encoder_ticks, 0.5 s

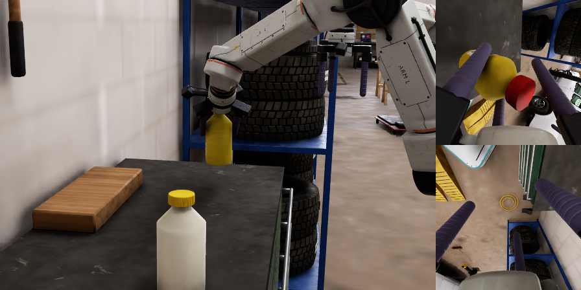R joints 132 8 85 75 85 127 -155, 506 88 265, 0 0 -100, 0 100 0, 116. L joints 170 21 -16 103 43 -44 -155, 663 375 174, 60 -37 -71, 61 -36 71, 82. Torso joints 688. Camera -510 1244 442, 78 -58 -22, -59 -81 2
3549,2139,3020,2906,3016,3491,283,116,3984,2285,1867,3214,2540,1544,282,82,688

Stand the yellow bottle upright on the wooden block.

3549,2140,3020,2906,3016,3491,283,116,3971,2264,1731,3173,2592,1573,311,42,688
